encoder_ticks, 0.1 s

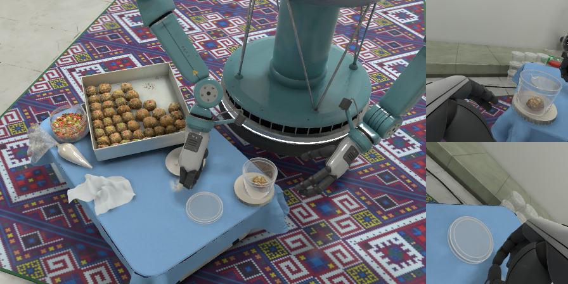R joints 47 24 -88 65 -23 -49 110, 478 -176 31, 3 -2 -100, 99 -12 3, 0, tips 18 37 106, 19 53 108, 7 43 69. L joints 23 18 -57 47 21 27 58, 375 74 38, 3 -75 -66, -100 -4 0, 92, tips 15 7 124, 21 -100 125, 4 -100 125. Torso joints 25. Camera 1102 39 851, -67 -18 -72, -28 96 2
2584,2320,1042,2790,1785,1494,3304,0,18,37,106,19,53,108,7,43,69,2314,2250,1400,2582,2283,2359,2707,92,15,7,124,21,-100,125,4,-100,125,25

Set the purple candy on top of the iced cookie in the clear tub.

2569,2290,1046,2781,1773,1472,3304,0,18,39,105,19,51,107,7,43,69,2314,2250,1400,2582,2283,2359,2707,92,15,8,124,21,-100,125,4,-101,125,25
